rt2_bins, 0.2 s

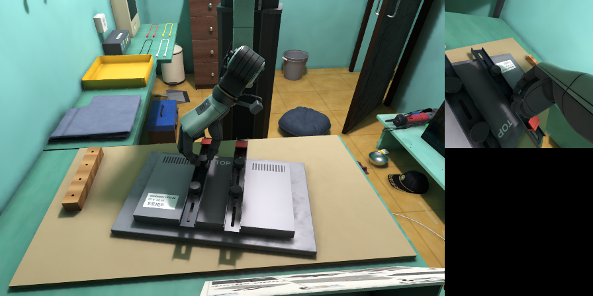R 575 -29 106, 0 1 -100, 49 -87 -1, 18, tips 19 37 148, 31 75 149, 8 73 149, -14 51 68. Base. Camera 1128 142 595, -76 -16 -62, -20 98 -1

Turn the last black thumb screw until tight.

0 128 128 128 127 128 78 248 128 128 128 128 128 128 128 128 128 128 128 128 128 128 128
